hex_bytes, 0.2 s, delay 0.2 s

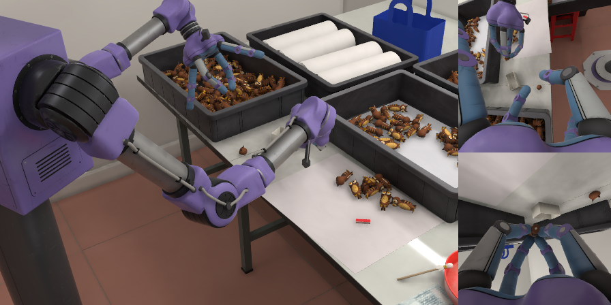R 165 924 1469, 0 64 77, -57 -63 53, 16, tips 0 -22 178, 18 5 177, 0 14 174, -14 0 175. L -63 786 1524, 49 74 -47, -43 -26 -86, 33, tips 0 27 179, 146 0 157, 0 -26 179, -146 0 157. Camera 1039, -4 56 83, 100 7 0

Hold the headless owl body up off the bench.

83585A7D370D8DC6DEFD98008008008008008008008008008008008007F881188F7B98D6923D3D800800800800800800800800800800800800
